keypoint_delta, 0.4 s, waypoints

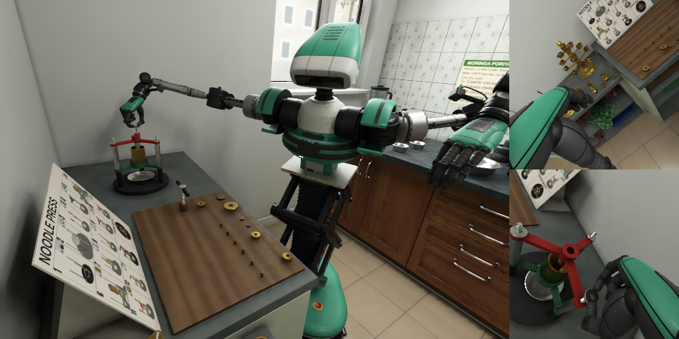R -519 303 1122, 0 100 0, -41 0 -91, 9, tips 17 29 107, 18 63 108, 6 45 63, -10 43 56, -22 42 51. L 447 218 519, 0 100 -1, 90 1 43, 96, tips 15 12 123, 21 -106 124, 4 -106 125, -13 -107 122, -28 -104 102. Base. Camera 539, 2 39 92, 100 -5 0

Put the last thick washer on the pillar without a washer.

R500507500496500491504500508t500505497i501493497r500500500l501500500 L500500500 B500500500
